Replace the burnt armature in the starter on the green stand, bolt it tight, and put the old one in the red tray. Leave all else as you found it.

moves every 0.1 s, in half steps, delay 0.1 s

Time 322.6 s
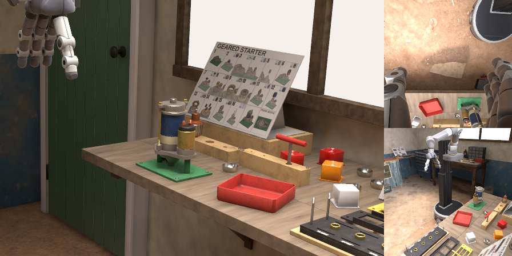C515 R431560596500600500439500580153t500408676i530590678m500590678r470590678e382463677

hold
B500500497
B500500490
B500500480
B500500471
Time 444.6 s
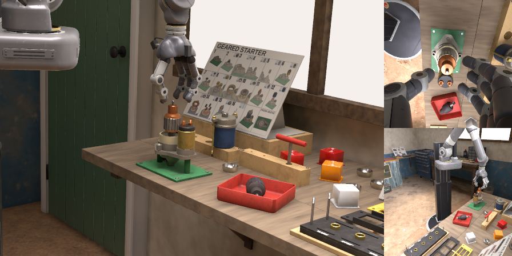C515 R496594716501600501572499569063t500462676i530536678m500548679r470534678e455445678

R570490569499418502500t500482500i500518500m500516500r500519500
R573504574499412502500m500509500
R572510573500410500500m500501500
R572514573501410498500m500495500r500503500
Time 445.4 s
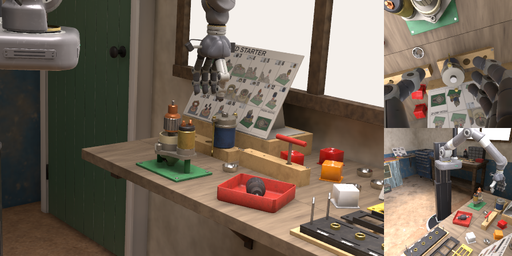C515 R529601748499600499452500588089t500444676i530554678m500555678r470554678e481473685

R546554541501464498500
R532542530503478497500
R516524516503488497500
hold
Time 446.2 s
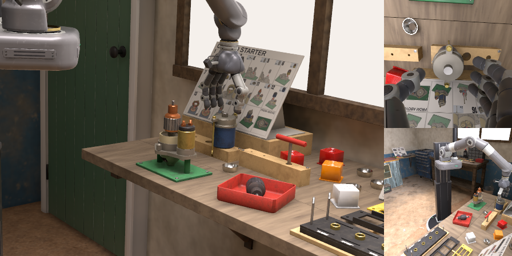C515 R537610754500600500436500577088t500444676i530554678m500555678r470554678e486487689

R497572503
R500564503t500504500i500496500m500496500r500496500
R501550498i500498500m500498500r500498500
R501536496t500513500i500493500m500494500r500493500
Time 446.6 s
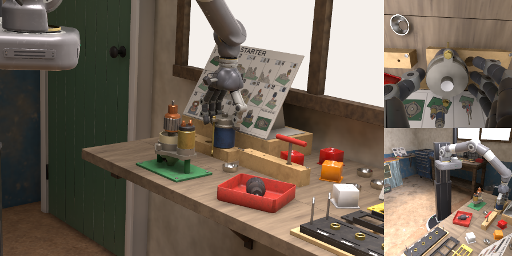C515 R537625755500600500436500577085t500445676i530553678m500553678r470553678e488496692

R503520497t500504500i500498500m500498500r500498500
Rt500512499i500493499m500493499r500493500
Rt500496500i500501500m500500499r500501500
Rt500499500i500496500m500496500r500496500
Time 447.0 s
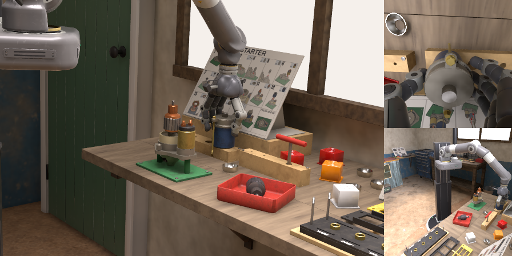C515 R538629754500600500436500577073t500452676i530548678m500548678r470548678e489500692

Rt500499500i500489500m500500501r500489500
Ri500488500r500488500
Ri500488500m500501500r500488500
Rt500506500i500501500m500496500r500501500
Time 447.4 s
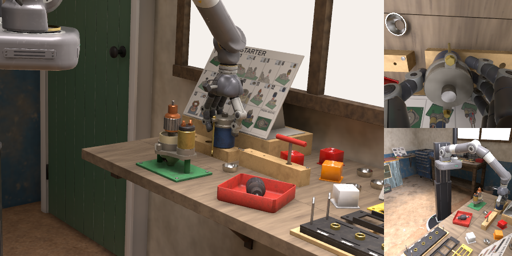C515 R537629754500600500436500577074t500451676i530537678m500548678r470537678e489500692

Rt500517498i500498499m500490499r500498499
Rt500527495i500494498m500485498r500494498
Rt500528494i500490498m500484498r500491498
Rt500530492i500487497m500478496r500488497
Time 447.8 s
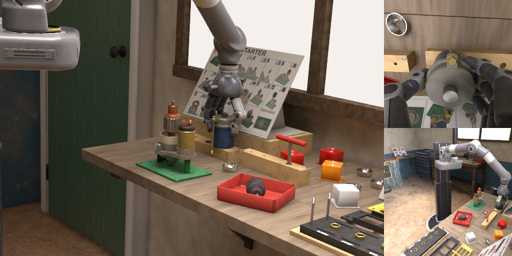C515 R538629754500600500436500577068t500456676i530537677m500547678r470536677e489500692

Ri500486497m500477496
Rr500488498
hold
Rr500489498
R499494502
R499478502
R498456499
R500424497
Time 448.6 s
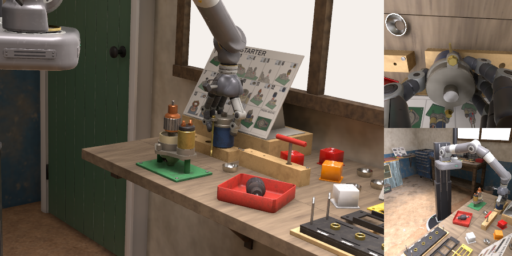C515 R537628754500600500436500577068t500456676i530536677m500547678r470535677e489499692

R497398495
R492388491
R484392482
R473402467
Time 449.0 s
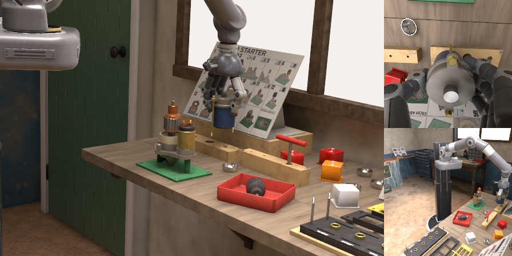C515 R536607753500600500436500577068t500456676i530536677m500547678r470535677e485480687

R460412454
R450422445
R444430440
R441432440
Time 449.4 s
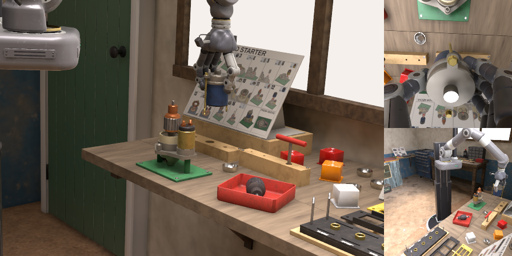C515 R528591744501600500436500577068t500456676i530536677m500547678r470535677e479465679

R440434437
R437442435
R433452434
R429468433
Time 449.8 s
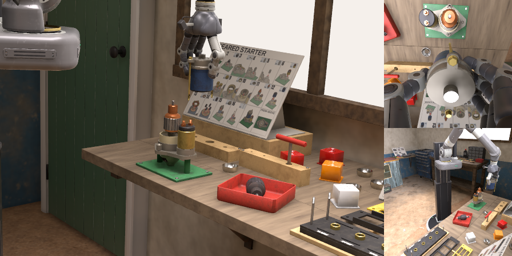C515 R513577729501600501436500577068t500456676i530536677m500547678r470535677e464444665

R426486436
R434508445
R452530457
R475550477
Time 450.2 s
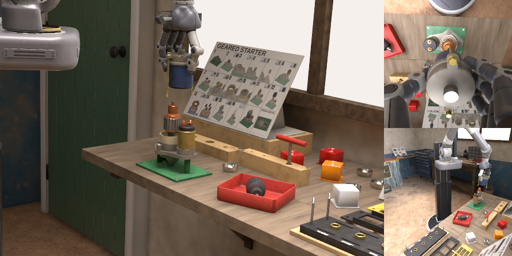C515 R499576717501600500436500577068t500456676i530536677m500547678r470535677e457438660

R492560494
R500558500
R500548500
R498522499
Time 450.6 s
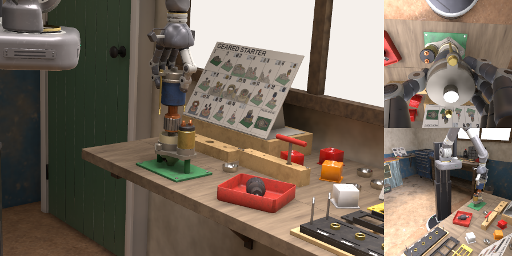C515 R496591715500600500436500577068t500456676i530536677m500547678r470535677e464444665

R498502499
hold
hold
hold
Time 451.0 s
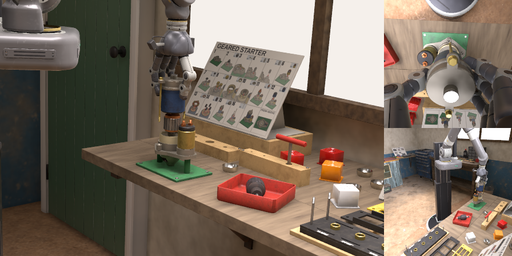C515 R496593715500600500436500577068t500456676i530536677m500547678r470535677e464444665

R501508498503500500500
R501524496
R501536496
R500540500
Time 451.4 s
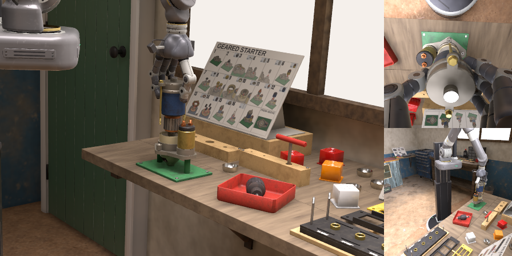C515 R496597714500600501437499577068t500456676i530536677m500547678r470535677e467447667

R500538500
R498530499
R498514499
hold
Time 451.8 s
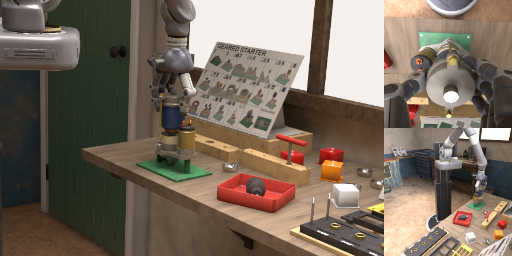C515 R496606714500600501436499577068t500456676i530536677m500547678r470535677e471452671

hold
hold
hold
hold
R498496499
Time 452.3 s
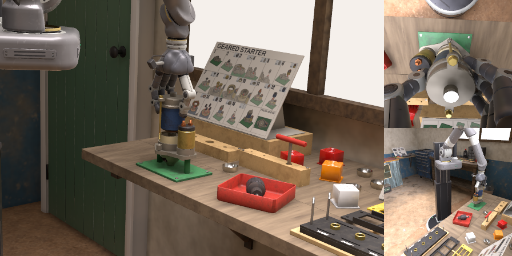C515 R496606714500600501436499577068t500456676i530536677m500547678r470535677e471452671

R498502499
R498506499
R500506500
R500504500
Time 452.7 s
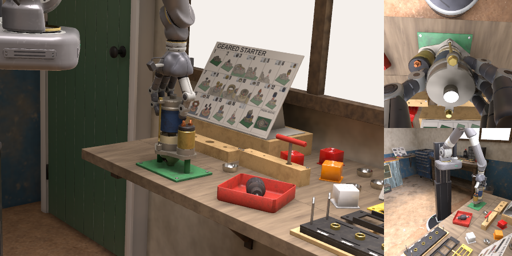C515 R496608714500600501437499577068t500456676i530536677m500547678r470535677e471452671

R498504499
R498504499
R498506499
R500506500
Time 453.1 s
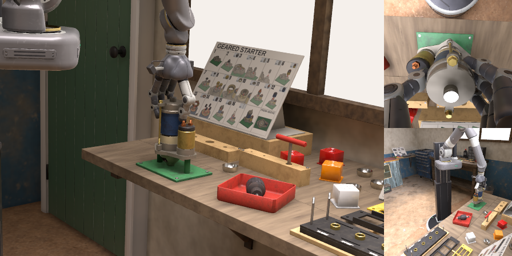C515 R496610714500600501436499577068t500456676i530536677m500547678r470535677e472454673

R500506500
R498494499
hold
hold
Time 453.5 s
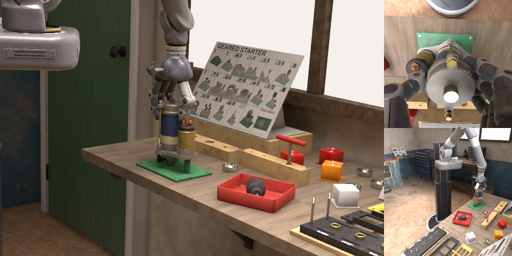C515 R496611714500600501436500577068t500456675i530536677m500547678r470535677e472454674

hold
R500494500
hold
R500496500
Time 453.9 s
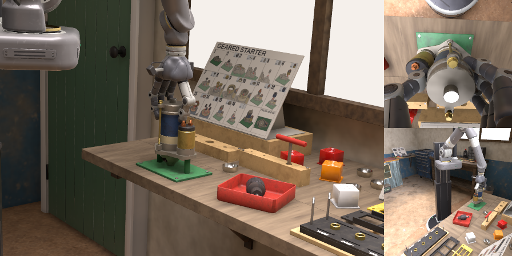C515 R496611714500600501436499577068t500456675i530536677m500547678r470535677e473455673

R500498500
R500504500t500520496i500491499m500484498r500492499
R497504503t500506500i500497500m500495500r500498500
R495500503t500499500i500501500m500501500r500501500
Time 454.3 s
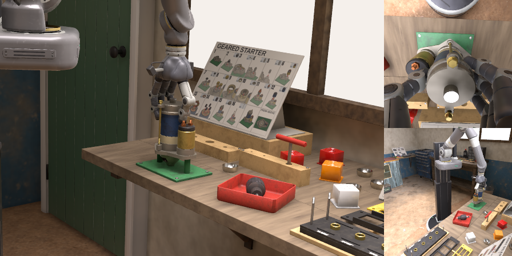C515 R496611714501600500437500577069t500456676i530536678m500547678r470536678e472455674

R493498505t500498500i500502500m500502500r500502500
R493496505t500501500i500501500m500501500r500501500
R495492503500498500500t500501500i500502500m500502500r500502500
R497488503t500497500i500508500m500506500r500508500
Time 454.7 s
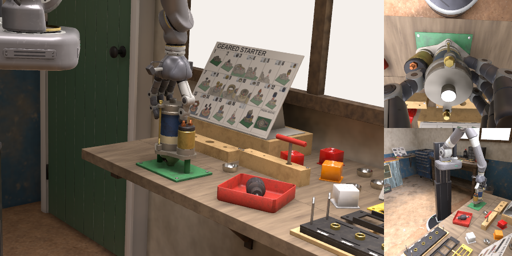C515 R495611715500600501436500577074t500451676i530537678m500549678r470537678e472454674

R499484502t500490499i500516500m500511499r500517500
R497478500t500490499i500515500m500508499
R497462500t500491499m500502499
R500446500499498502500t500498500m500498500
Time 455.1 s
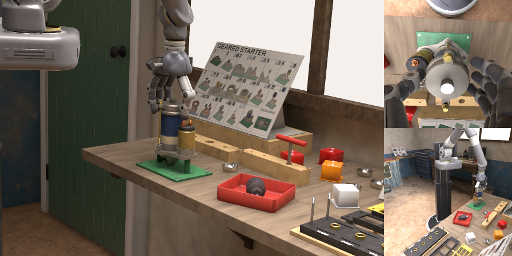C515 R495606715500600501436500577092t500443675i530552678m500557678r470552678e471452672

R504432501497488500500t500501500r500502500
R507428504497476500500
R510444506499466502500
R510464506499464502500
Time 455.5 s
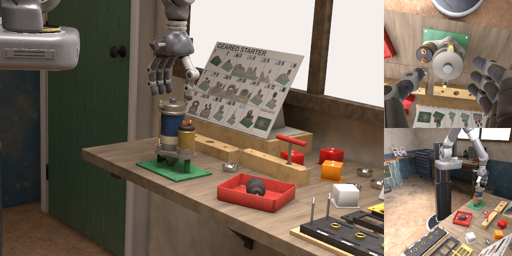C515 R496592716501600500426501568090t500442675i530554678m500555678r470554678e465445665

R507484504499478502500
hold
hold
hold
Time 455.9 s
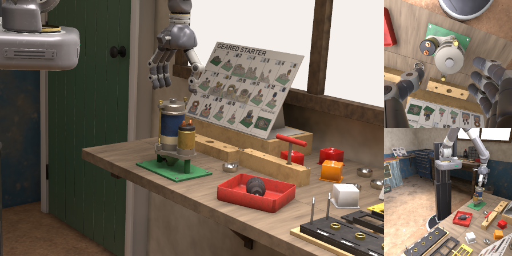C515 R497588717500600499418500557090t500442675i530554678m500555678r470554678e465444662

R501500498t500501501i500502501r500501501
Rt500495503i500510501m500506502r500510501
Rt500485504i500537498m500518503r500537498
Rt500474502i500553489m500524502r500546493
Rt500471499i500555481m500528499r500555481
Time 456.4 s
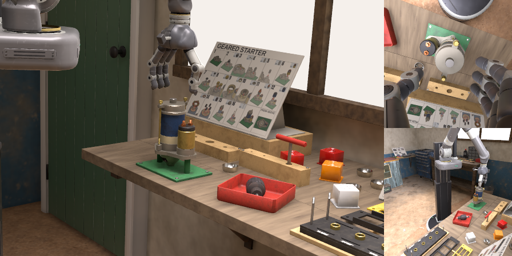C515 R497589717500600499418500557110t500434679i530576679m500567680r470576679e465444662

Rt500480498i500531485r500532485
Ri500515490m500511498r500518488
Rt500494498i500509493m500503499r500510492
hold
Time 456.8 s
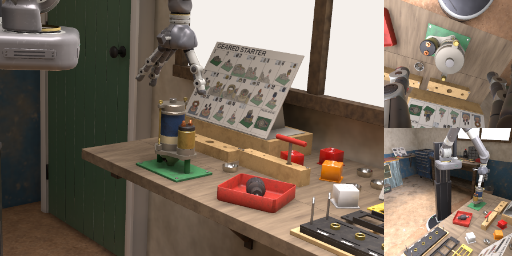C515 R497589717500600499418500557153t500411677i530618662m500590679r470617662e465444662

R500500500500498500500t500502499m500495500
R502502501500492500500t500511500m500488500r500501499
R503502503501486498500
R505502504501484498500t500510499m500490499
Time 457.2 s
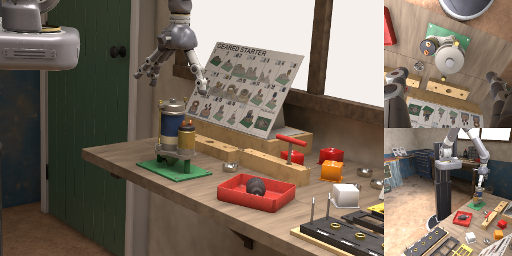C515 R498589717500600499416500555149t500412677i530625657m500584679r470624657e465444662

R503502503500484500500t500508499m500490499
R503502503500484500500t500507499m500490499
R503504503500484500500t500506500m500489500
R503504503500482500500t500507500m500488500
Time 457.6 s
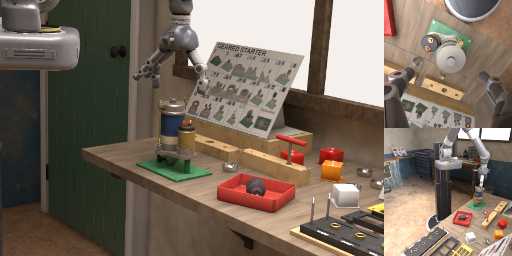C515 R499589717500600500410500544124t500424676i530625657m500570678r470624657e467445661

R503504503500482500500t500507500m500487500
R506502502500480500500t500508499m500488500
R506502502500476500500t500508499m500488500
R505504504500476500500t500508499m500488500
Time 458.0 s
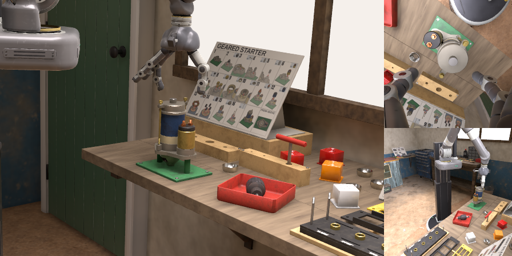C515 R500590718500600500404500528099t500433676i530625657m500555678r470624657e469447661

R505504507500476500500t500509500m500488500
R506504505500476500500t500510500m500488500
R505504504500476500500t500510500m500488500
R505504504500476500500t500510500m500488500
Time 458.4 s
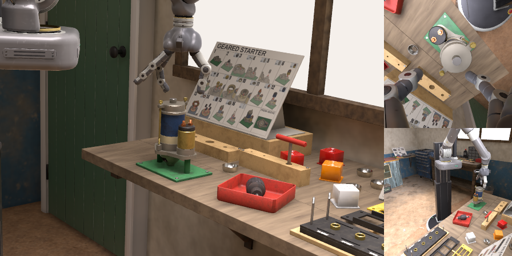C515 R501591719500600500401500512079t500441676i530625657m500542678r470624657e471448660

R505504504500478500500t500511500m500488500
R505504504500478500500t500512500m500488500
R505502504500476500500t500512500m500488500
R505502504500476500500t500512500m500489500
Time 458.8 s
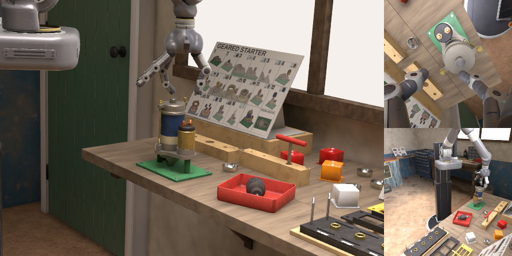C515 R502592720500600500400500493053t500452676i530625657m500528678r470624657e473450660

R505504504501476498500t500512500m500495500
R506504502500478500500t500512500m500495500
R505504504500478500500t500512500
R505504504500480500500t500512500m500498500
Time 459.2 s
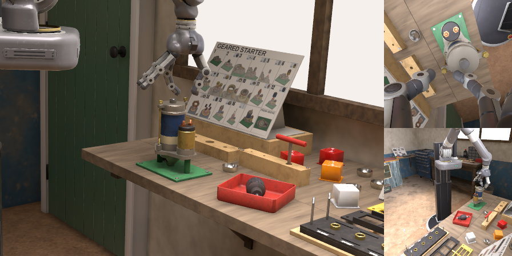C515 R503593721500600500404500473028t500467676i530625657m500518678r470624657e476452659

R503502503500484500500t500505500m500495500
R502502501500488500500t500505500m500495500
R502502501500488500500t500505500m500495500
R503502503500488500500m500495500
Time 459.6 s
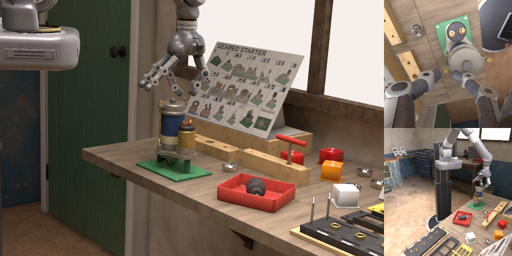C515 R504593722500600500408500461015t500475676i530625657m500514678r470624657e477453659

R503502503500488500500t500505500m500495500
R502502501500488500500t500505500m500495500
R500502500500488500500t500505500
R500504500t500505500
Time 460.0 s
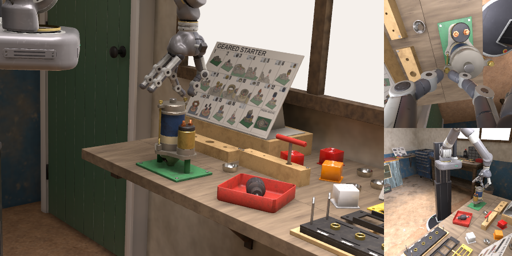C515 R504594722500600500411500454005t500480676i530625657m500509678r470624657e478454658

R500506500t500505500
R500512500t500505500
R500516500t500505500
R501514498t500505500
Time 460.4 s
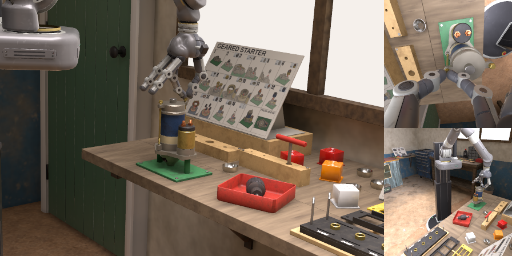C515 R504595722500600500413500451000t500486676i530625657m500507678r470624657e479455659

Rt500503499m500497499
Rt500505498i500497503m500493498r500496503
Ri500495504r500494505
R500512500502510501500r500493506
R500512500502550501500i500497503r500494505
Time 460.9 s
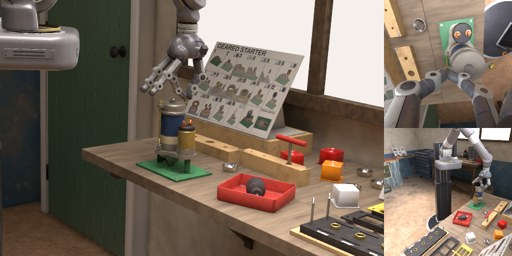C515 R504596722500600500413500451000t500487676i530622659m500507677r470621660e479455659

R500512500500590500500i500495504
R500512503500608500500
R500510503500610500500i500497502m500493498r500498501
R502510501499610502500i500498501
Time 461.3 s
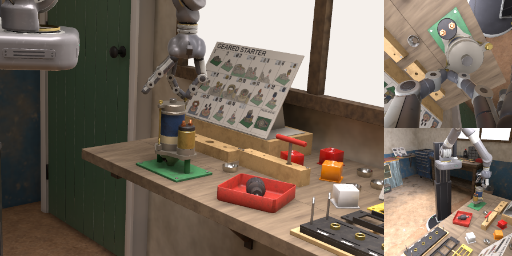C515 R504596722501600501401500517000t500487676i530616664m500507677r470616664e474452664

R503510503499610502500
R502510501500610500500
R503510500500608500500e475496536
R503510500502608501500e475498536
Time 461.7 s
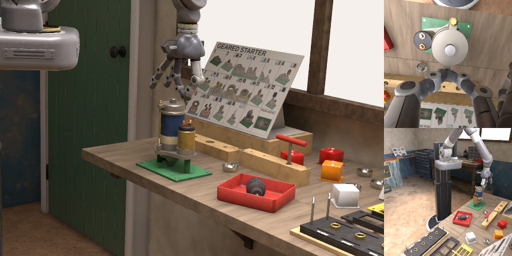C515 R504596723500600500438500579000t500487676i530615665m500506677r470614665e470451669

R503510500500610500500
R504510498500610500500
R504510498500610500500
R503510497500608500500
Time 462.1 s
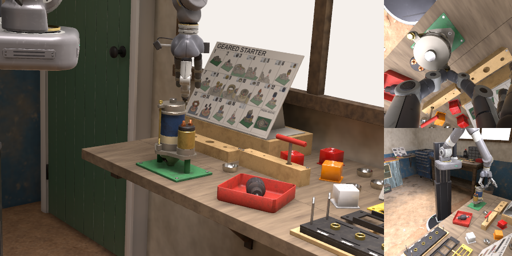C515 R505596723500600500517500599000t500487676i530615665m500506677r470614665e464449676

R503510497500608500500
R503510497500610500500
R503510497502610501500
R501510496502610501500
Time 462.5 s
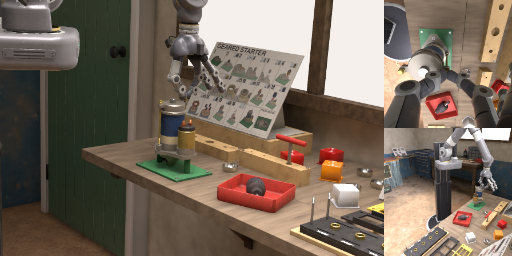C515 R505596723500600500590499544000t500487676i530615665m500506677r470614665e457449684

R501510496500608500500
R500510497499610502500
R498510496499610502500
R498512496500608500500
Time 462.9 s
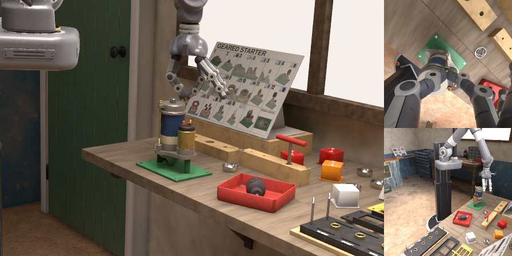C515 R505596722500600501596500473000t500487676i530615665m500506677r470614665e453450689

R497510497500608500500
R498510499500610500500
R498512499499610502500
R497510500499608502500
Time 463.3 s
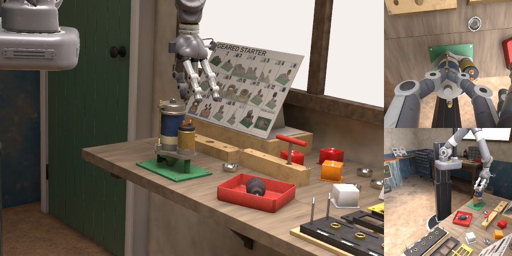C515 R505596722500600501535501406000t500487676i530615665m500506677r470614665e444452698

R497510500498610499500
R497512500498610499500
R499510502500598500500
R500510500499558502500
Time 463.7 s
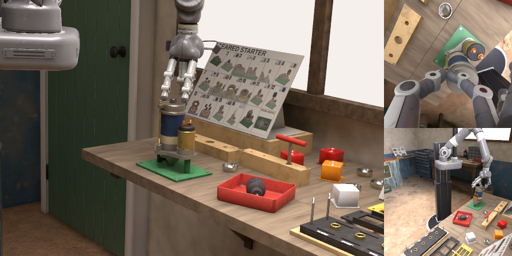C515 R504596722501600501454501411000t500487676i530615665m500506677r470614665e436457706

hold
R502510501500502500500
hold
hold
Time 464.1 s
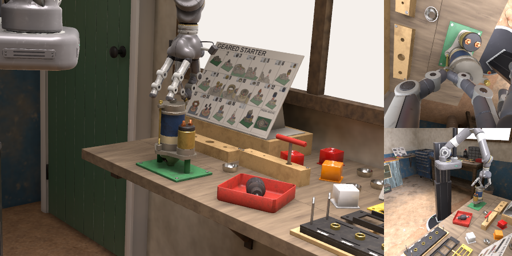C515 R504596722500600500441500420000t500487676i530615665m500506677r470614665e435457707

R500502500
R500494500500494500500
R501494498500454500500t500505498i500499501
R503496497500412500500
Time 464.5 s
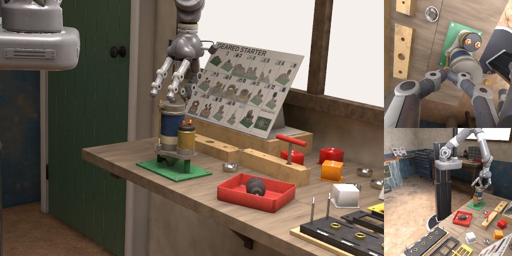C515 R504595722500600500446500416000t500487676i530615665m500506677r470614665e436456705

R504498498500396500500t500506498m500492497r500499501
R503500500500392500500t500507497i500497502m500491496r500497502
R502500501500392500500i500496502m500490496r500496503
R502500501500392500500t500508496i500496503m500488495r500496503
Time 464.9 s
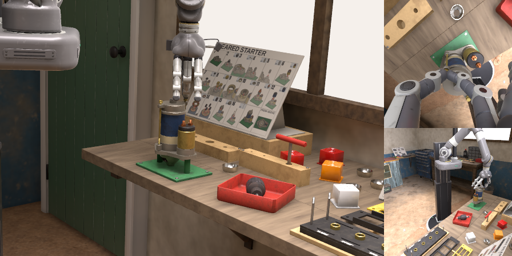C515 R505595722500600500524500403000t500487676i530613666m500506677r470613666e444452697

R502498501500392500500t500509496i500496503m500487494r500496503
R502500501500394500500t500507497i500492505m500490496r500492505
R502500501500394500500t500502499m500498499r500492505
R502500501500394500500i500497502r500496502
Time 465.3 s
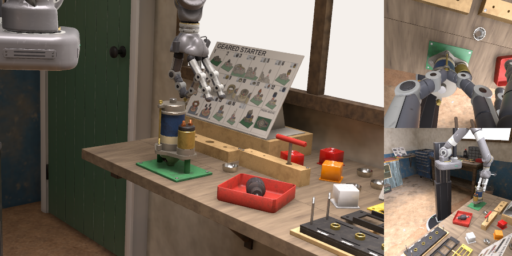C515 R505595722500600500583500444000t500487676i530608670m500506677r470608669e449450691

R500500503500392500500t500501499i500502499r500502499
R500500503500392500500i500504497r500505497
R500500503500394500500i500504497r500505497
R499500502500394500500i500504498
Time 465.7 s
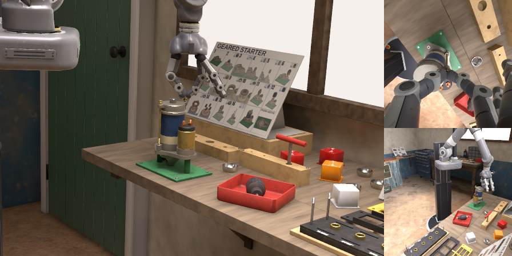C515 R505595723500600500594500534000t500486676i530606670m500506677r470607670e457449683

R499498502500394500500i500503498r500502498
R497498500500392500500e522500477
R497500500500392500500r500501499
R497502500500394500500
